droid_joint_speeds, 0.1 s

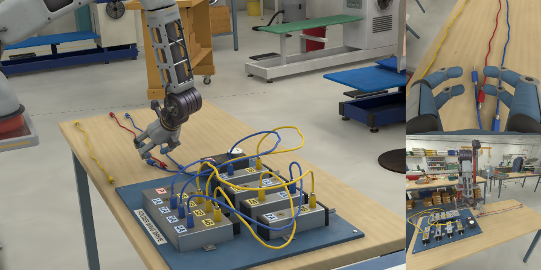R joints 8 62 110 59 50 -78, 606 102 42, -20 69 -70, 96 26 -2, 32, tips 18 -24 131, 18 24 131, -18 24 130, -18 -24 131. Torso joints 567. Base. Camera 151 -1615 661, 32 89 -31, 93 -36 -7

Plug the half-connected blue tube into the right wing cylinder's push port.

[0.00, 0.04, -0.04, 0.00, 0.05, -0.02, 0.75, 0.000, 0.000, 0.000, 0.000, 0.000, 0.000, 0.000, 0.000, 0.000, 0.000, 0.000, 0.000, 0.000, 0.000, 0.000, 0.00]
